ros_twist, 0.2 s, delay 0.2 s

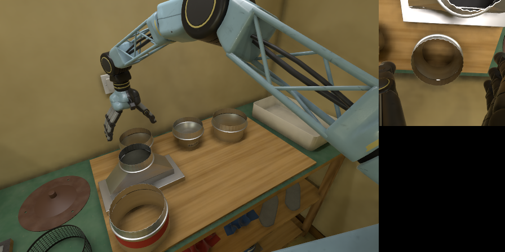R 841 422 195, -1 0 -100, -29 96 0, 152, tips 0 -98 173, 30 99 173, 0 99 173, -30 98 173. Camera 43 321 709, 81 -15 -57, -21 -98 -4

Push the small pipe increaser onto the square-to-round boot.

twist: {linear: {x: 0.022, y: 0.001, z: -0.037}, angular: {x: 0.00, y: 0.00, z: 0.00}}
gripper: {position: 0.152}
thumb: {thumb_x: 0.000, thumb_y: 0.000, thumb_z: 0.000}
index: {index_x: 0.000, index_y: 0.000, index_z: 0.000}
middle: {middle_x: 0.000, middle_y: 0.000, middle_z: 0.000}
ring: {ring_x: 0.000, ring_y: 0.000, ring_z: 0.000}
